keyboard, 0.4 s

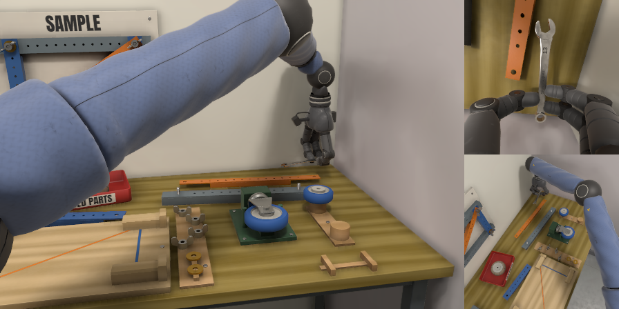R 252 395 1158, 3 100 7, -24 -6 97, 5, tips 0 -14 157, 15 14 160, -15 13 160. Base. Camera 434, -1 30 95, 100 2 0

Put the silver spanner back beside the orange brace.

> d1 f26 w4 e1 x5
